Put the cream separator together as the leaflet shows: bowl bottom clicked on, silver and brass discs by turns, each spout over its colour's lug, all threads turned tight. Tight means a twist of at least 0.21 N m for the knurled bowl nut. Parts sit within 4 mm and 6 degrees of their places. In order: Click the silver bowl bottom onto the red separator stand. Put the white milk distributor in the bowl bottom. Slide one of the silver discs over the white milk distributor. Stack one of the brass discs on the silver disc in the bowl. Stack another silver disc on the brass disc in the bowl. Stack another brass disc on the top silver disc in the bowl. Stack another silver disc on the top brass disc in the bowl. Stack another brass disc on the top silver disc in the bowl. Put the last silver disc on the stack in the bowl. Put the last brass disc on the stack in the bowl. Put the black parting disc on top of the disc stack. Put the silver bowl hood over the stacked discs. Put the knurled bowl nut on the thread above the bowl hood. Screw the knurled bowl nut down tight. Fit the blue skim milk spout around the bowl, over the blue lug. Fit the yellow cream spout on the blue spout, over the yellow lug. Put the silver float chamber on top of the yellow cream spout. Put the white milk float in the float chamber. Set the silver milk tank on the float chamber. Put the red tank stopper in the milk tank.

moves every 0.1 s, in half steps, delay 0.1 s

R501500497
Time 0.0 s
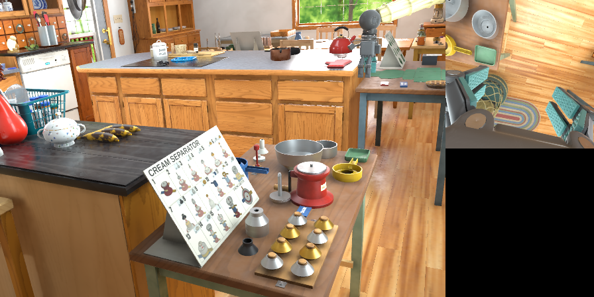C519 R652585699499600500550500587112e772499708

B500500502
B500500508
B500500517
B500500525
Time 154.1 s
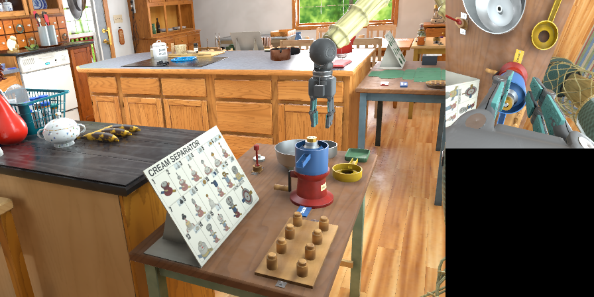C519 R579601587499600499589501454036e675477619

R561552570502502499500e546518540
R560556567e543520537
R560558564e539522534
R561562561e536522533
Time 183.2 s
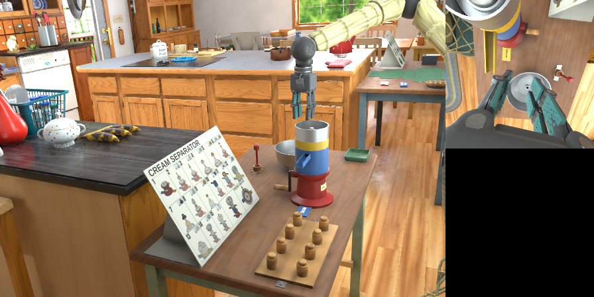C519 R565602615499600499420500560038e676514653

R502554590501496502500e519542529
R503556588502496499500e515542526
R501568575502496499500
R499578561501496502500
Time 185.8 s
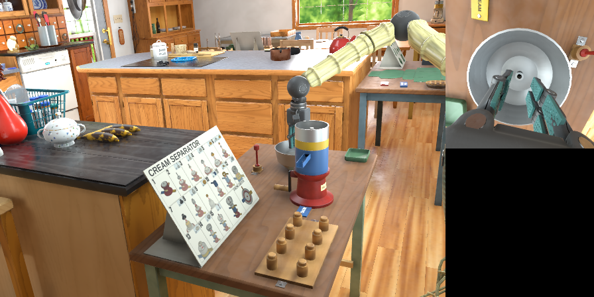C519 R566642640500600500417500556038e672533662

R499550498e488526508
R502552499
R499544498
R499532498
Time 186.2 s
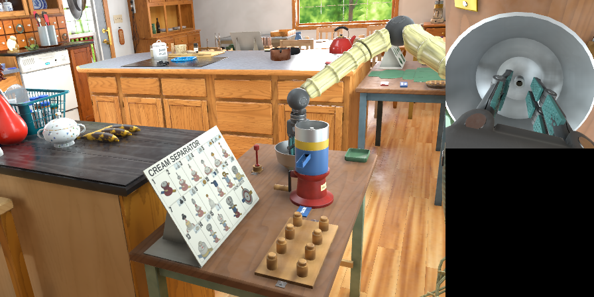C519 R566653640500600500417500556038e669538663

R500516500
hold
hold
R501498497500500500471
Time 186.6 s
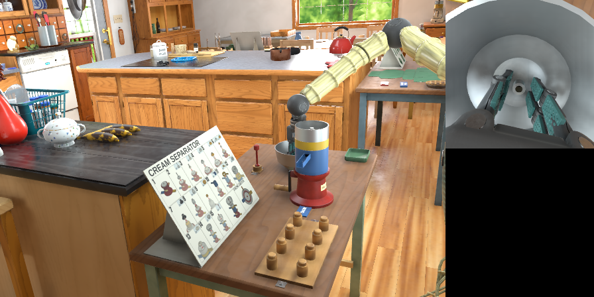C519 R566656640499600500417499556038e668539663

hold
hold
R500500500
hold
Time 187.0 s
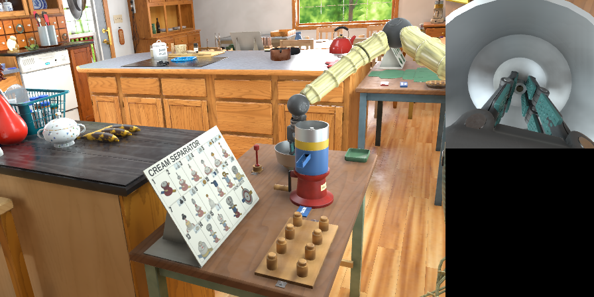C519 R566656640499600500417499556018e668539663

hold
hold
R499470498
R501438497e523478497
R499406494e531468496
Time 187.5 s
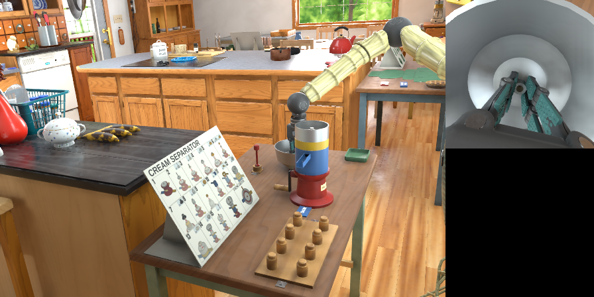C519 R566650640499600500417499556018e671536663

R500394491e530462492
R497390486e527456487
R499392480e524458486
R499392471e519458484
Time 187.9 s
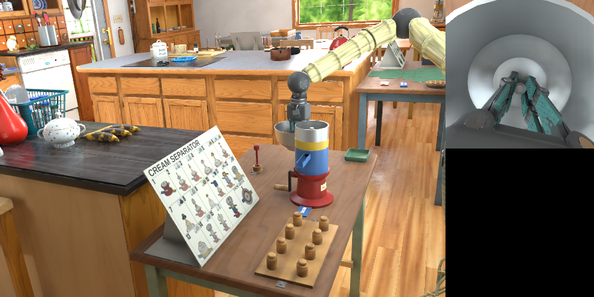C519 R566628637499600500417499556018e677528661

R498392463e515454481
R499398452e507454479
R497404444e502454477
R498414432e496454473
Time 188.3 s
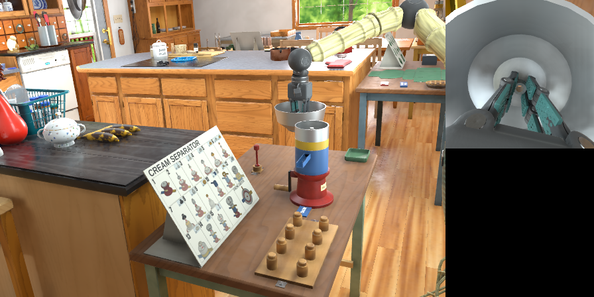C519 R566606628499600500417499556018e679518656

R497422421e490456471
R497432412e485456469
R496440406e480456468
R497442403e476456465
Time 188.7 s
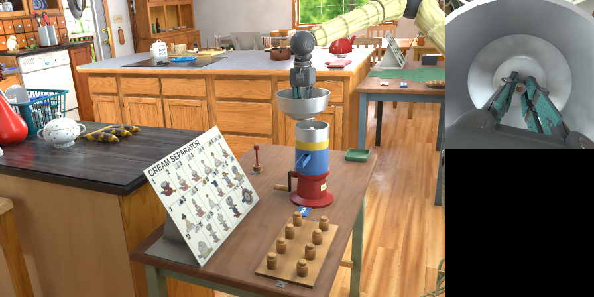C519 R565592610499600500417499556018e676509650

R497444403e475458463
R497444403e476456460
R497446403e474458457
R496456402e470460457
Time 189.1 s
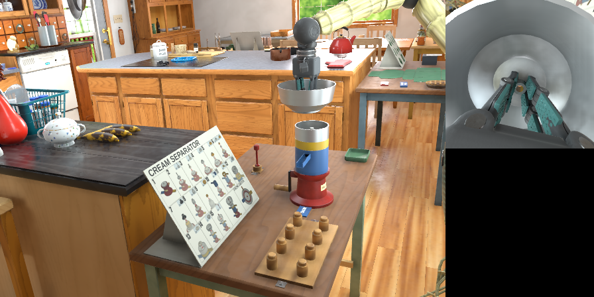C519 R565580589499600500417499556018e671499641

R497470399e465464455
R496504411e460476464
R497536430e459490476
R498548461e468502489
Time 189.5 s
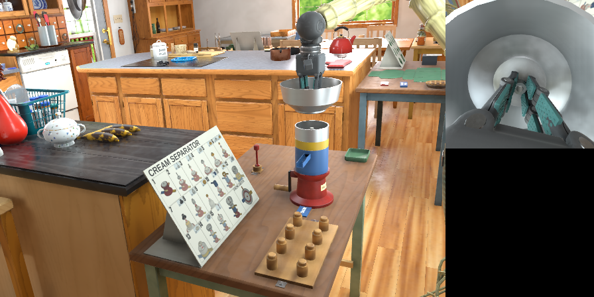C519 R564580571500600501417499556018e663493633

R501544484e480508501
R501526497
hold
hold
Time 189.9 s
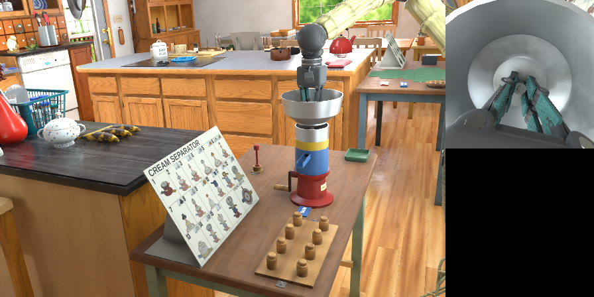C519 R564586569499600500417500556018e660495633

hold
hold
hold
R500500500
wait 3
R502500499
R503502501
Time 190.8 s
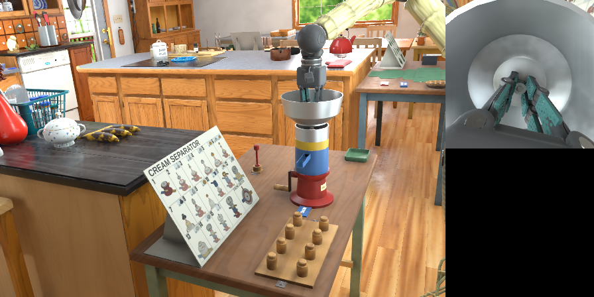C519 R564587569499600500417500556018e660495633

R503506501
R502510499
R499512498
R499512498
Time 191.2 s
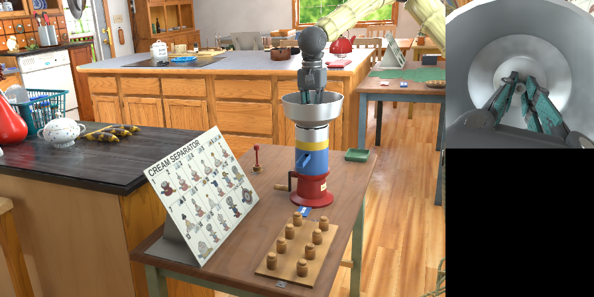C519 R564589569499600500417500556018e660495634

R500510500
R500508500
hold
hold
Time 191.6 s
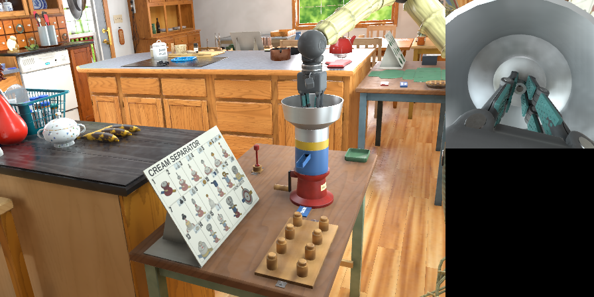C519 R564591569499600500417500556018e659495634

R500502500500500500516
hold
hold
hold
R499494498
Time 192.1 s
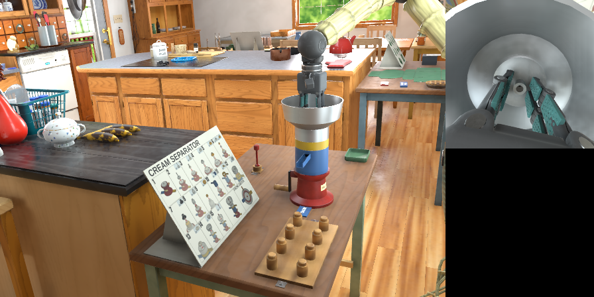C519 R564591569500600500417500556035e659496634

R499468498
R500438500e521488497
R496414506500498500500e527486496
R489404519500496500503e526486494
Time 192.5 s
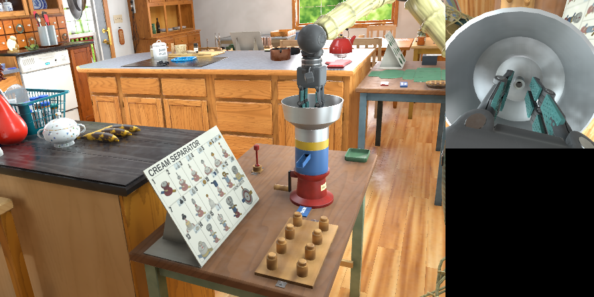C519 R564582569499600500417500556034e663493633

R476408538e520492499
R466426557502498499500e507502505
R452460575502496499500
R445492587500496500500
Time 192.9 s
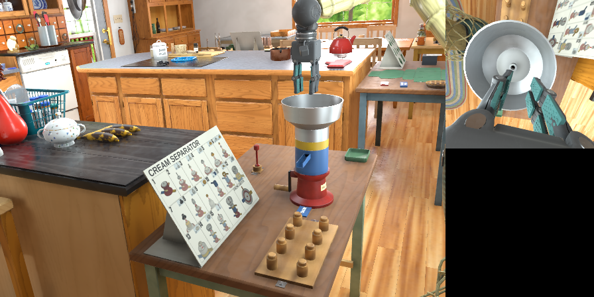C519 R558564579499600500416499554037e665493634

R442516591
R444530590500498500500e473536522
R445536587502496499500e469540522
R446538589503496501500e469538519
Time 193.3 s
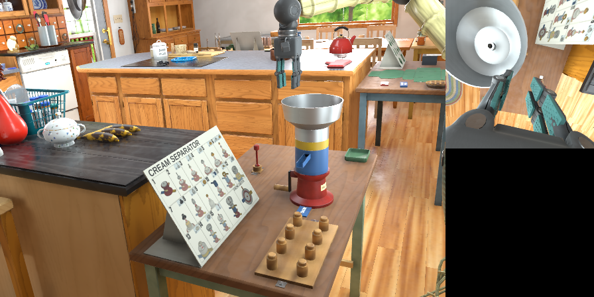C519 R547568598500600499415500552037e659501638

R446538589501496502500e469534515
R446540589e467536514
R448550584503498501500e464540513
R451560578503496501500e462544514
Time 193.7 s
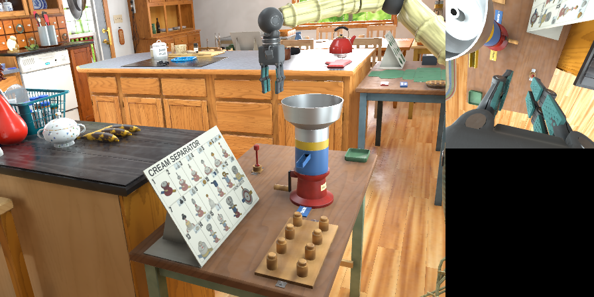C519 R535576617500600499413500550037e652509642

R458574568e465546515
R464586558501498502500e467546514
R471596545501496502500e469548515
R477602536e474548515
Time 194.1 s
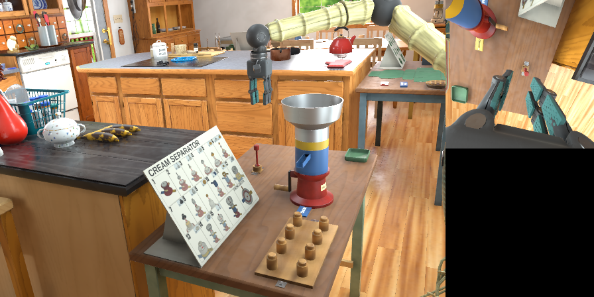C519 R527592631500600499412500548037e645519645

R484606526501498502500e474548515
R489608519501498502500e478548515
R493604512503496501500e479544512
R496596506e482540509
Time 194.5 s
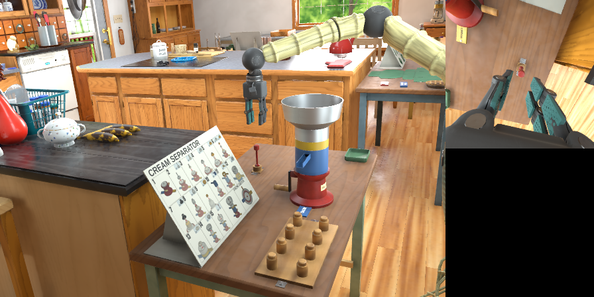C519 R524614637500600499411500546037e640529647

R498574501e486532507
R500552500
R500526500
hold
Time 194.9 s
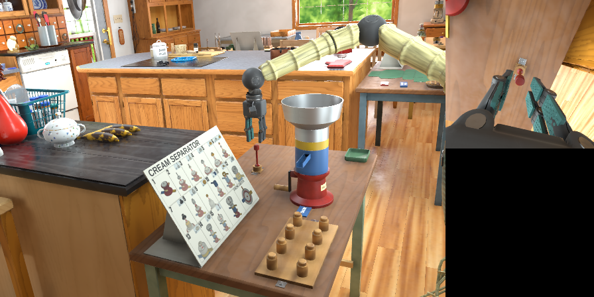C519 R523629637500600500411499545038e637534648

R501500497
hold
hold
hold
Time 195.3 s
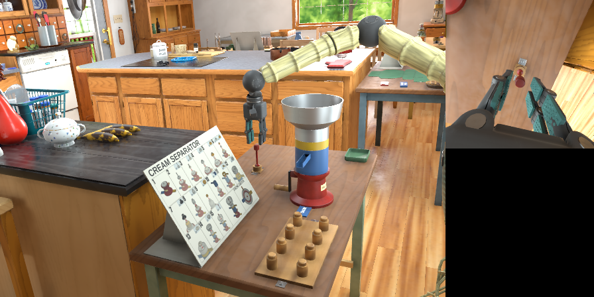C519 R523629637499600500411499545037e638534648

R500508500498498501500
R498516501
R498524501
R499528498
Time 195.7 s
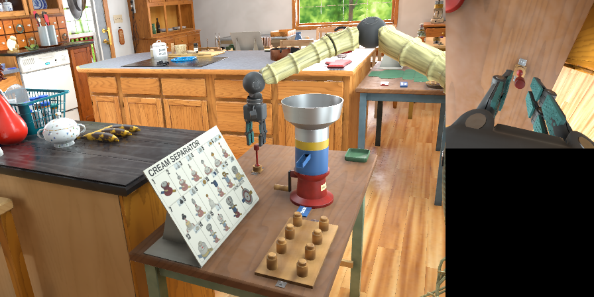C519 R523632638499600500410499544037e637535649

R499528498
R499522498
R500514500
hold
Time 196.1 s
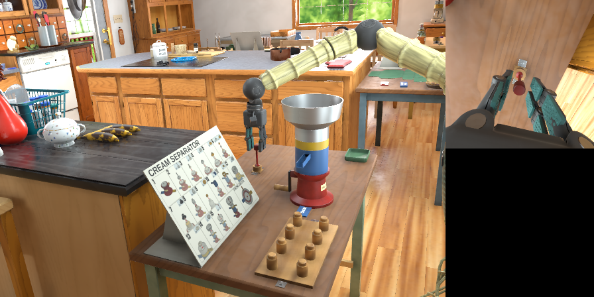C519 R523637637499600500410499544038e636537649

hold
R501498497500500500472
hold
hold
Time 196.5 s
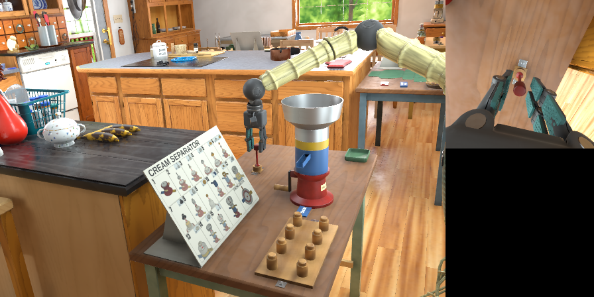C519 R523637637499600500410499544023e636537649

hold
hold
hold
hold
R500470500e507492501
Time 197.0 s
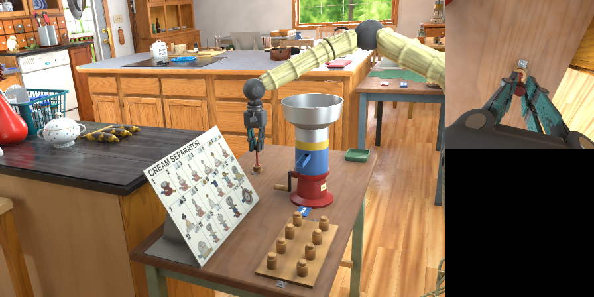C519 R523637637499600500410499544018e636537649

R502436499e515476499
R510408493e523460497
R520400486e531452496
R529398481e538450497
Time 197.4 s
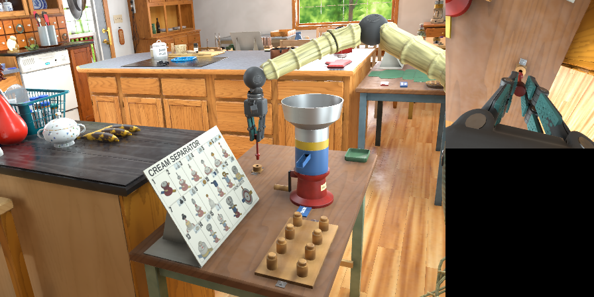C519 R525621636498600500410499544018e641530649

R537400480e543452497
R542400477e546452498
R544402472e547454497
R545402469e546452493
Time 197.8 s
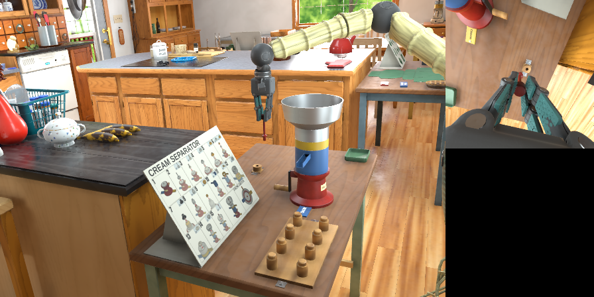C519 R533599631498600500410498544018e652519648

R545406469e543458492
R544406467e543460492
R543408465e539460490
R545406460e539460488
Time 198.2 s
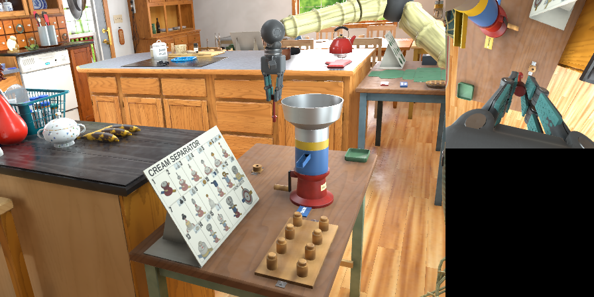C519 R543579624498600500410499544018e662510647

R545408456e537462484
R543410452e534462483
R542414446e531462481
R541420438e527462478
